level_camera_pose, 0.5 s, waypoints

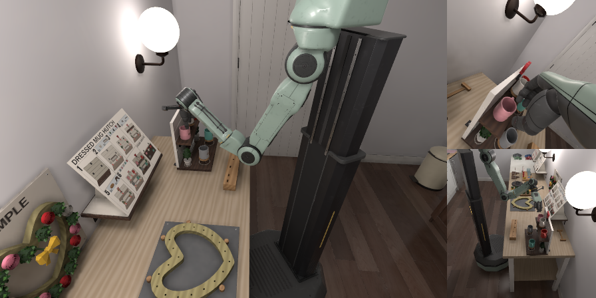R -189 597 1070, -5 98 18, -6 -18 98, 33, tips 19 30 149, 31 83 150, 8 82 150, -13 48 80. Base. Camera 896, 0 58 81, 100 1 0
R453649517495598518494482598033t500500500i500500500m500500500r500500500 B500500500

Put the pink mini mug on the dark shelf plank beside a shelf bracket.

R471642510496598518495482598074t500478500i500521500m500522500r500501499 B500500499
